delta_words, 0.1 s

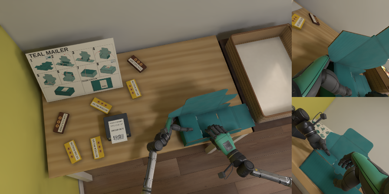R 310 1238 294, -33 76 56, -41 -65 64, 44, tips 15 18 124, 21 76 126, 4 77 125, -13 77 122, -28 79 110. L 202 1246 366, 95 25 18, 25 -26 -93, 86, tips 19 3 125, 21 -100 126, 4 -97 125, -12 -100 121, -27 -106 101. Base. Camera 2121, 0 93 37, 100 0 0

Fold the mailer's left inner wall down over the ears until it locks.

R left 4 up 5 near 2 tipaway 9 ccw 2 tipleft 4 open 1t500499500i500500500m500500500r500500500l500500500 L right 2 down 3 near 1 tipaway 0 close 2t496498500i500501499m500501500r500501500l499502502 B500500500
